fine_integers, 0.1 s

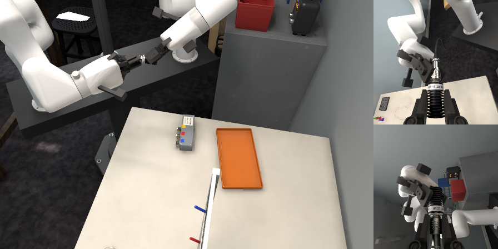R 384 -62 276, -2 99 12, -16 12 -98, 17. L 407 6 291, -12 -83 -54, -58 50 -64, 24. Camera 1081 -305 856, -53 35 -77, 51 86 4
38426,-6180,27573,-14462,1000,1529,1736,40749,645,29111,6807,-23571,12247,2381

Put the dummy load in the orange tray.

38353,-6137,27048,-12306,2769,3173,22,40716,730,29178,6726,-23488,12349,24
